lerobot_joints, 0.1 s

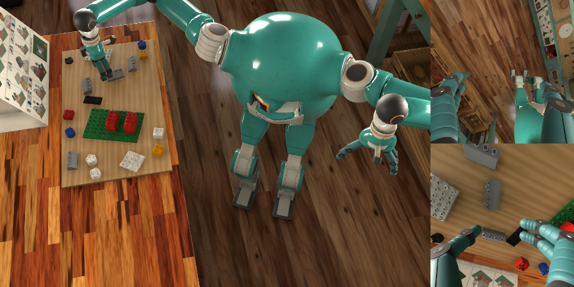R joints -49 60 84 107 97 -100 -70, 148 -637 888, 0 1 -100, 64 77 1, 63, tips 0 -44 143, 12 36 136, -12 36 136. L joints 105 95 -33 121 -58 115 -27, 371 296 1033, 1 0 -100, 0 -100 0, 126, tips 0 75 145, 12 -74 147, -12 -74 147. Torso joints 348. Base. Camera 1152 112 2158, -53 -17 -83, -29 96 -1
{"right_j1.pos": -49.1, "right_j2.pos": 60.0, "right_j3.pos": 83.6, "right_j4.pos": 107.3, "right_j5.pos": 96.7, "right_j6.pos": -99.9, "right_j7.pos": -70.0, "right_grip.pos": 50, "right_thumb_x.pos": 0.0, "right_thumb_y.pos": -44.0, "right_thumb_z.pos": 143.3, "right_index_x.pos": 11.5, "right_index_y.pos": 35.6, "right_index_z.pos": 135.9, "right_middle_x.pos": -11.5, "right_middle_y.pos": 35.8, "right_middle_z.pos": 135.9, "left_j1.pos": 105.0, "left_j2.pos": 94.6, "left_j3.pos": -32.7, "left_j4.pos": 120.7, "left_j5.pos": -58.2, "left_j6.pos": 115.2, "left_j7.pos": -27.1, "left_grip.pos": 100, "left_thumb_x.pos": 0.0, "left_thumb_y.pos": 75.1, "left_thumb_z.pos": 145.4, "left_index_x.pos": 11.5, "left_index_y.pos": -74.0, "left_index_z.pos": 146.6, "left_middle_x.pos": -11.5, "left_middle_y.pos": -74.0, "left_middle_z.pos": 146.6, "t1.pos": 348.1, "forward.pos": 0.0, "left.pos": 0.0, "turn_left.pos": 0.0}

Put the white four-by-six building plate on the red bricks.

{"right_j1.pos": -50.5, "right_j2.pos": 56.3, "right_j3.pos": 83.9, "right_j4.pos": 103.2, "right_j5.pos": 95.0, "right_j6.pos": -100.2, "right_j7.pos": -66.2, "right_grip.pos": 44, "right_thumb_x.pos": 0.0, "right_thumb_y.pos": -38.9, "right_thumb_z.pos": 137.3, "right_index_x.pos": 11.5, "right_index_y.pos": 34.0, "right_index_z.pos": 133.3, "right_middle_x.pos": -11.5, "right_middle_y.pos": 33.5, "right_middle_z.pos": 132.5, "left_j1.pos": 105.0, "left_j2.pos": 94.6, "left_j3.pos": -32.7, "left_j4.pos": 120.7, "left_j5.pos": -58.2, "left_j6.pos": 115.2, "left_j7.pos": -27.1, "left_grip.pos": 100, "left_thumb_x.pos": 0.0, "left_thumb_y.pos": 75.1, "left_thumb_z.pos": 145.4, "left_index_x.pos": 11.5, "left_index_y.pos": -74.0, "left_index_z.pos": 146.6, "left_middle_x.pos": -11.5, "left_middle_y.pos": -74.0, "left_middle_z.pos": 146.6, "t1.pos": 348.1, "forward.pos": 0.1, "left.pos": 0.2, "turn_left.pos": 0.0}
